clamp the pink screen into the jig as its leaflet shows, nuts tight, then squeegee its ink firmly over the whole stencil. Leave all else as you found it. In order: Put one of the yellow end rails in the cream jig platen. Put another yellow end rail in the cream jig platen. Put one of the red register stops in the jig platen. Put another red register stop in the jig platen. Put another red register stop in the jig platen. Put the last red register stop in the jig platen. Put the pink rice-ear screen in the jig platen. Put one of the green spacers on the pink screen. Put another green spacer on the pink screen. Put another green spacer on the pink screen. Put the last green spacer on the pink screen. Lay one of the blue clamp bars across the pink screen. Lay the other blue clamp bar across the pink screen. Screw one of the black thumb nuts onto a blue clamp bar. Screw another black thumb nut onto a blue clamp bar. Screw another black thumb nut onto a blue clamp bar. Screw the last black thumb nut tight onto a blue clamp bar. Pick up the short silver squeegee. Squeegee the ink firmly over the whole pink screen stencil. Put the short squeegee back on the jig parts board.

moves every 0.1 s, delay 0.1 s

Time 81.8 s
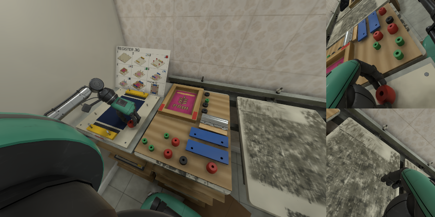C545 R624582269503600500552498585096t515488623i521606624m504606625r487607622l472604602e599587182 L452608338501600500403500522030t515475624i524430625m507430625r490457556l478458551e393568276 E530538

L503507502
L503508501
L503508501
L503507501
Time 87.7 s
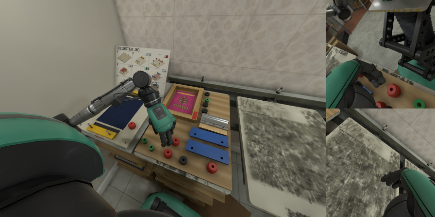C545 R624582269503600500552498585096t515488623i521606624m504606625r487607622l472604602e599587182 L493594305499600501447498585044t515483625i524424625m507424625r490460566l479461560e414572303 E530538

L514531492498505499500
L506527498
L502518501
hold
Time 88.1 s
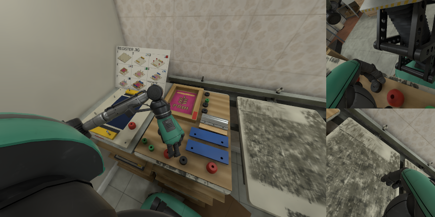C545 R624582269503600500552498585096t515488623i521606624m504606625r487607622l472604602e599587182 L498605301500600500454500589044t515483625i524424625m507424625r490460566l479461560e420578303 E530538

hold
hold
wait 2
L502502501
hold
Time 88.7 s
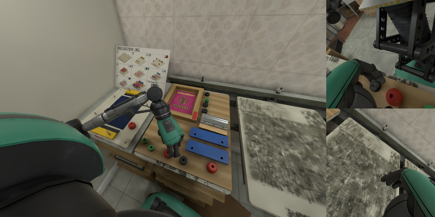C545 R624582269503600500552498585096t515488623i521606624m504606625r487607622l472604602e599587182 L498605301500600500454500589044t515483625i524424625m507424625r490460566l479461560e420578303 E530538

hold
L503502501
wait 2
L503509500499500500500
L502516500
L502519500
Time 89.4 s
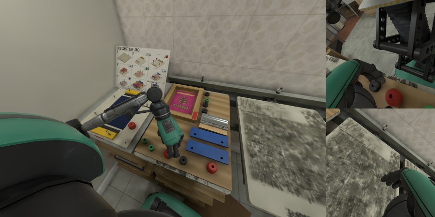C545 R624582269503600500552498585096t515488623i521606624m504606625r487607622l472604602e599587182 L498606301500600500454500589044t515483625i524424625m507424625r490460566l479461560e419578302 E530538

L502517501
L503516501
L503515501
L503511501
